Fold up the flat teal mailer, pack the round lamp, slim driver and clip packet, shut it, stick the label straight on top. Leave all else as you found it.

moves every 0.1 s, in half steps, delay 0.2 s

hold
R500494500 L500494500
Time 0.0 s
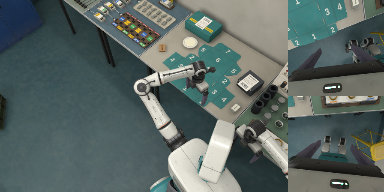C559 R594838364500600500552500415128e630782299 L545845450500600500552500415128e472789435

R500482500e500482500 L500482500e500482500
R500468500e500466500 L500468500e500466500
R500464500e500462500 L500464500e498462501
R500474500e500472500 L500474500e498472501
hold
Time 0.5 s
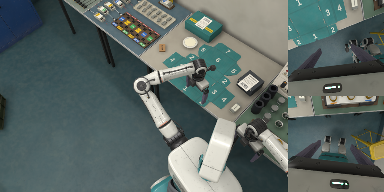C559 R594832363500600500552500415128e630777299 L545839450500600500552500415128e472783435

hold
L500500500
hold
hold
hold
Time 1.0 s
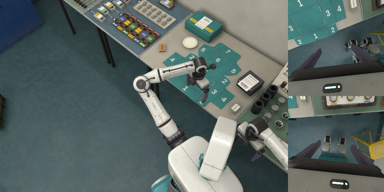C559 R594831364500600500552500415128e630775299 L545837450500600500552500415128e472782435

B500500504
B500500511
B500500518
B500500525
B500500532
B500500538
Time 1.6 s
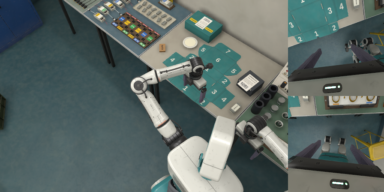C559 R592831366500600500555500417128e630775302 L540837451500600500555500417128e469782433

R498500501 L497500500 B500500544
B500500551
B500500557
B500500561
B500500565
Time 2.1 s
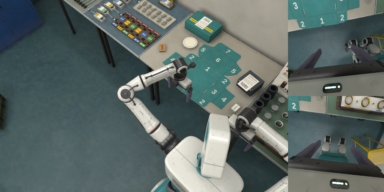C559 R583831377500600500570500429128e632775322 L516837450500600500570500429128e448782419

B500500570
B500500574
B500500577
L497500500 B500500580
B500500582
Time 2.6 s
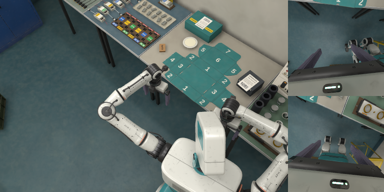C559 R566831389500600500587500450128e629775349 L482837442500600500587500450128e425782394

B500500583
B500500584
B500500584
B500500583
B500500582
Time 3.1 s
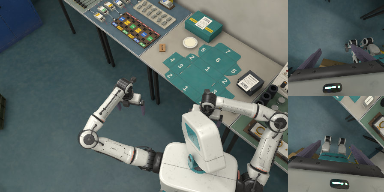C559 R546831397500600500597500476128e619775373 L450837423500600500597500476128e410782365

B500500581
B500500579
B500500576
B500500572
L501500502 B500500568
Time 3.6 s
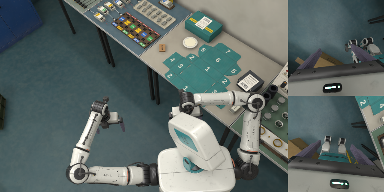C559 R522831398500600500600500507128e599775398 L423837394500600500600500507128e403782326

B500500564
B500500560
B500500554
B500500548
B500500542
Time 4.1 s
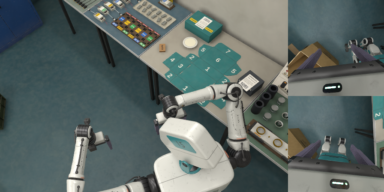C559 R502831393500600500594500533128e574775415 L408837363500600500594500533128e407782289

B500500536
L501500502 B500500529
B500500522
R501500502 B500500515
L501500502 B500500508
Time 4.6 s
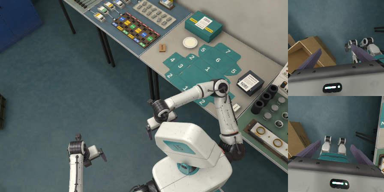C559 R494831389500600500590500544128e563775419 L404837349500600500590500544128e412782276

B502500502
B508500499
L498500501 B517500499
B526500500
B534500501
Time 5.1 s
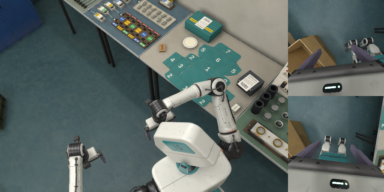C559 R492831391500600500589500546128e559775423 L402837349500600500589500546128e411782276

B542500501
B549500500
B555500500
B560500500
B564500501
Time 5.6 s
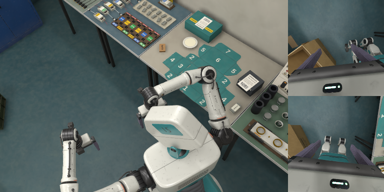C559 R482831410500600500589500546128e551775438 L392837367500600500589500546128e403782291

B567500501
B569500500
B570500500
B570500500
B568500501
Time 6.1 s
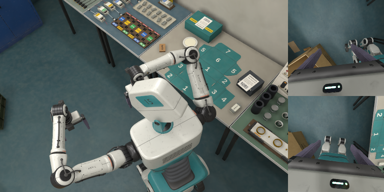C559 R465831442500600500589500546128e534775470 L375837399500600500589500546128e387782322

B565500501
B561500500
B557500500
B551500500
B544500500
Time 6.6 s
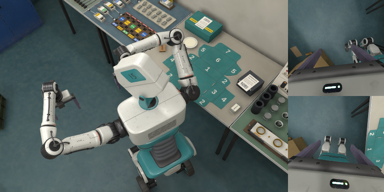C559 R447831476500600500589500546128e514775508 L358837434500600500589500546128e368782360

B536500500
B529500501
B521500501
B512500500
B503500498
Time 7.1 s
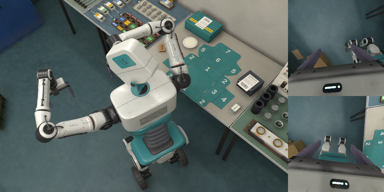C559 R439831492500600500589500546128e507775522 L349838449500600500589500546128e360782375

B499500494
B499500488
B501500480
B501500472
R501500502 L501500502 B501500464
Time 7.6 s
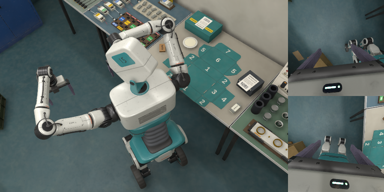C559 R440831494500600500590500544128e507775524 L349837454500600500590500544128e358782379

B500500457
B500500451
L501500502 B500500446
B500500440
B500500434
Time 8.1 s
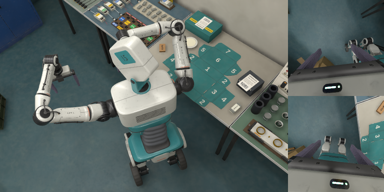C559 R452831500500600500596500527128e525775517 L356837476500600500596500527128e351781402

R502500499 B501500430
B501500426
B500500423
B500500420
B500500419
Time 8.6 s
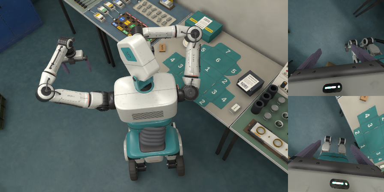C559 R470831503500600500600500504128e543775505 L371838504500600500600500504128e349781429

L501500502 B500500417
B500500417
B500500417
B501500418
B501500419
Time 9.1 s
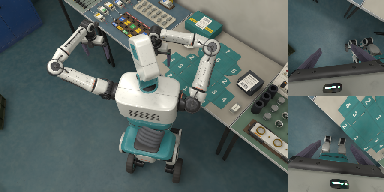C559 R494831501500600500596500473128e563775481 L400837532500600500596500473128e356781468

B500500422
B500500425
B500500429
B500500433
B500500438
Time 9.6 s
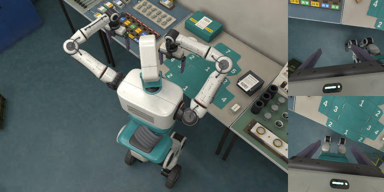C559 R517831491500600500582500443128e576775447 L438837551500600500582500443128e377781507

B500500443
L498500501 B500500449
B500500455
B500500462
L499500498 B501500469
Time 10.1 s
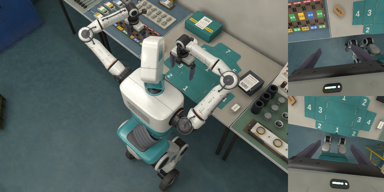C559 R528831482500600500570500429128e578775429 L462837556500600500570500429128e393781523

B501500476
L498500501 B500500484
R498500501 B499500492
hold
hold
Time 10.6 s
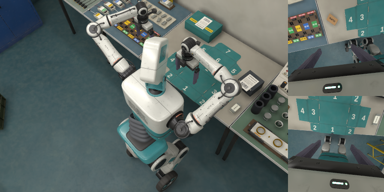C559 R533831477500600500563500422128e578775417 L474837557500600500563500422128e404782532

L500500500
hold
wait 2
L504502502
L508506504502500496500
L513508505501500492500
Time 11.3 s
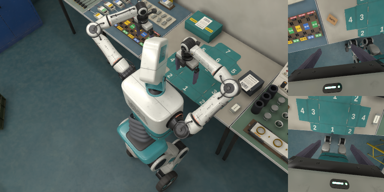C559 R533831477500600500563500422128e578775417 L474837557500600500563500422128e404782532

L520512508502502489500e494508502
L525514511504502488500e496506501
L531516512504502485500e495512503
L538518512504502482500e492518506
L544520513505504479500e490520507
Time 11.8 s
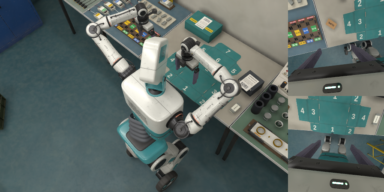C559 R533831477500600500563500422128e578775417 L479840559509600502562496422128e403784533

L551518513507504475500e490522507
L558516513506504471500e489526508
L563514512507506468500e489530508
L569512510507506468500e490532510
L573508507507508465500e493532510
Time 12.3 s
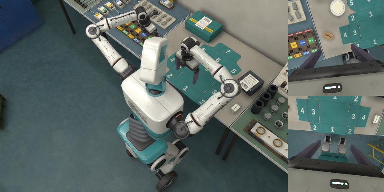C559 R533831477500600500563500422128e578775417 L491845562528596506558488419128e401789535

L579500500507508461500e490534510
L583492495509508457500e491540511
L585484489508510455500e494540512
L586476483508512453500e496542512
L585466474509512450500e496544512
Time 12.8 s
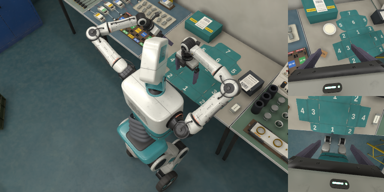C559 R533831477500600500563500422128e578775417 L514846562563577509544474414128e399800538

L583452465507512448500e500544514
L577440467509512444500
L569430493518510443500
L560424529534506441500
L549426551546502440500
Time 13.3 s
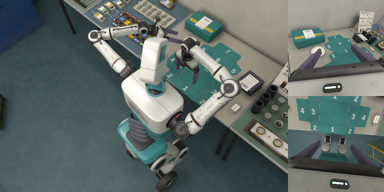C559 R533831477500600500563500422128e578775417 L535834555592539505519467407128e399812542

Re499500498 L539428548557500442500e529572524
Re499498498 L526418533573498443500e531558520
L508400511592494447500e526534516
L489392488607492451500e522512514
L477400465612490454500e520508511
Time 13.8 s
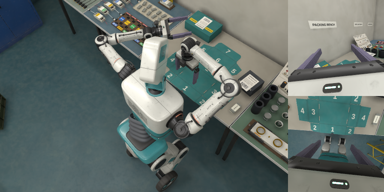C559 R533831477500600500563500422128e578775417 L546815565599488508509506401128e405827547

L473416438612492457500e520506511
L471442418612494457500e520504511
L468470403611500456500e524502513
L467500391609504457500e526500513
L467524384610508454500e530498515
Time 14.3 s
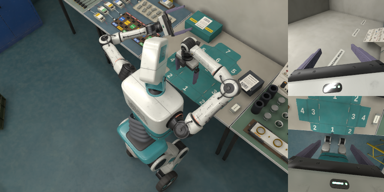C559 R533831477500600500563500422128e577775417 L540790550582450473539584462128e412829551

L465542375611514448500e540498518
L465560378612520443500e546498519
L468580393609526442500e551494520
L476598419602526447500e556486519
L493610446594526453500e554480518
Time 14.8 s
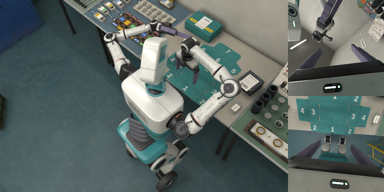C559 R533831477500600500563500422128e578775417 L530800518555473421577553535128e422828555

L504614470588526457500e555478515
L506612491585528461500e551472513
L504606509583532465500e547466508
L504598527580534470500e543464506
L504588544575536474500e544464503
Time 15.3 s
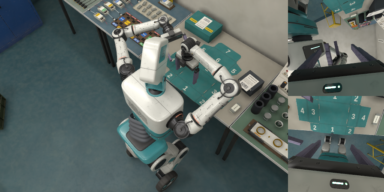C559 R533831477500600500563500422128e577775417 L529830508532531410595483528128e436822559

L502578555571536479500e537462501
L500562566566536485500e533460498
L499548572561534489500e532458497
L498538577557532491500e527464496
L497524576554532496500e523464494
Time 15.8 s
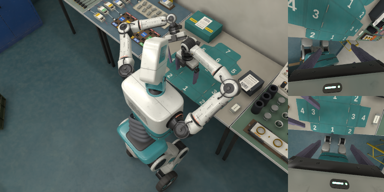C559 R533831477500600500563500422128e577775417 L530849520517574435590461480128e445814559

L496512574549528500500e523468494
L497504571543524502500e517470493
L496498567538522502500e514470492
L496494560532520504500e514474492
L494490551528516505500e510478493
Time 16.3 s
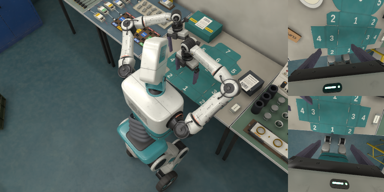C559 R533831477500600500563500422128e577775417 L529855542506597476576480438128e451803557

L496490542523512505500e508482494
L496490532520510503500e507486495
L497492524514506502500e502490496
L498494514508504501500
hold
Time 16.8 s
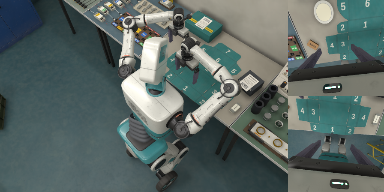C559 R533831477500600500563500422128e577775417 L528853554501600498567498426128e454799556

hold
R540524511501500502460 L517518503499500498460
R578548520501498502460 L532536507497500500460
R598558524501498502460 L541544510497500500460
R595556523503500500460 L540542508498500497500
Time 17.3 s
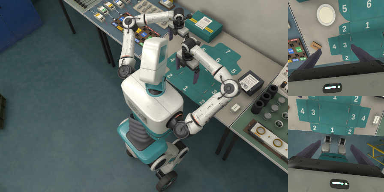C559 R539834479500600501563501422128e582780416 L530855556501600500566499425128e456800556

R592554523503500500460e532540482 L536540506
R595556523503498500461e527538486 L535542507498500497500
R595556523503498500500e525540490 L536544509
R592556523e520540493 L535544507499500498460
R593554524503500500500e516540498 L528544505499500498460
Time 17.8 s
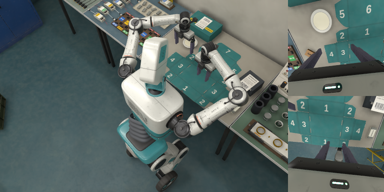C559 R565850485498600502564503423045e590792412 L540866558502600497566496425105e465804556

R593554524503500500500e514540502 L522544504498500497469
R593556524503498500500e511538505 L517546503498500497500
R591558524503498500500 L510546500498500497500
R584562521503498500500 L506546498
R570568519 L502542499499500498500
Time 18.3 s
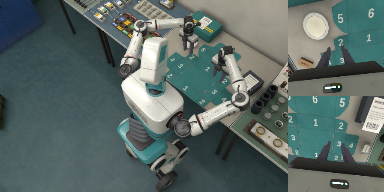C559 R590865491496600504565506424045e594803414 L547879559504600495566494425044e469810556

R540578515504500499500 L500536497499500498500
R515582511 L502528499
R502568506 L500522500
R498546504 L500516500
R497526502 L500518500
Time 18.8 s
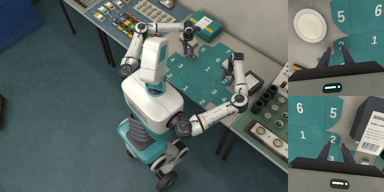C559 R603885495495600505565507425045e595814417 L547888558505600494566492425044e469814556

R500520503 L502520499
hold
hold
R496510505502498503500 L509512491
R493504510 L514504482
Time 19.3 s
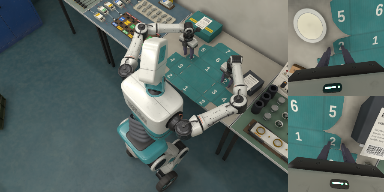C559 R603888495496600505565506425045e595815418 L547888558505600495566493425045e470814556

R487502516 L520502476
R483500522 L519502479
R487496516 L512498486
R488490514 L511490487497500495500
R486480515514500500500 L511480487500500486500
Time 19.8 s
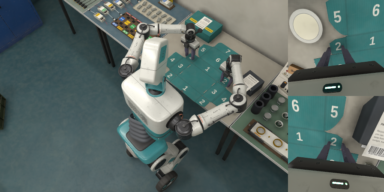C559 R602888496496600504566505425047e594815419 L549888556504600496566494425046e472814555

R484470516524502495500 L512470486501500474500e452482512
R481464518533502494500 L514464482502498469500e440484513
R478462521537502496500 L517464478500498466500
R475462523537504501500 L519466474496498463500
R471466525537504503500e511494443 L524466471492496464500
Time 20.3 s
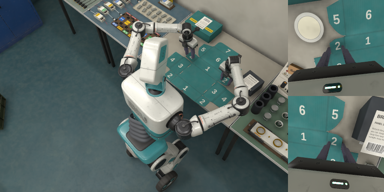C559 R602883497502599516565511425048e597812411 L550883556516599499566488426047e464811557

R468468530531502512500 L527470466485498472500
R464474535521498522500 L531476464477502482500
R457484543509492533500 L538486456467506494500
R449494553499488537500 L545494446463510504500
R446510555494488533500 L549510441467512509500
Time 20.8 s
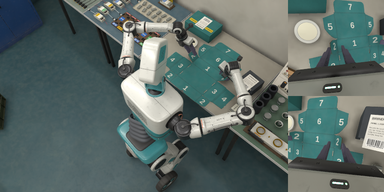C559 R597871502498591541562533429046e599811401 L554871550541591493562467429045e454812559

R449528553491490526500 L547528445474512511500
R458548545491492519500 L536548455482510513500
R466550539495494513500 L533550464489506508500
R479542519 L517544478
R493546505 L504548495
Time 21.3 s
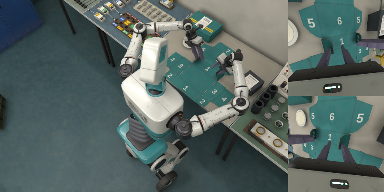C559 R586874514474590534559543432045e595816416 L565874538530590469560457432044e469815556

R503540498500500500500 L496540505500500500500
R505528497 L496528505
R503514498
R505506497 L498506504
R507474493 L493474507e496478501
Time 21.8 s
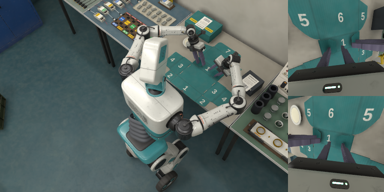C559 R584883516471590533559544433045e594821419 L567883536529590467559456433044e472820556

R510438483 L485440513501500502500
R508418460497500495500 L463418514505500504500
R505430435490500490500e511444460 L435428512511500509500
R493462414485500489500e512452447 L414460503514500512500
R479490405484500487500 L401492492515500514500
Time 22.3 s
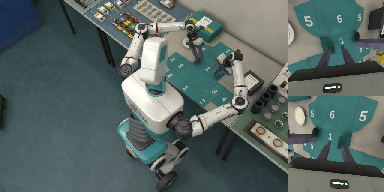C559 R586873512472591532560542432045e596816416 L563873538528591468560458432044e469814556

R471510400484500487500 L398512484515500514500
R467518401484500487500 L397518480515500514500
R465524402484498487500 L399524476513500515500
R463528406485498489500 L404528475513502515500
R460536416486500490500e501492463 L413534471512502514500e457500498
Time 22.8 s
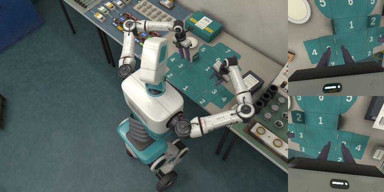C559 R580870487484597519564525427045e599807399 L537870536517597482564475428044e451809559

R458544427487500492500 L422542467510500510500e463500497
R457550440490500493500 L435550463507500510500e473508500
R459554453492500496500 L448554465506500508500
R473548472 L469548478
R489538491497500500500 L489538491
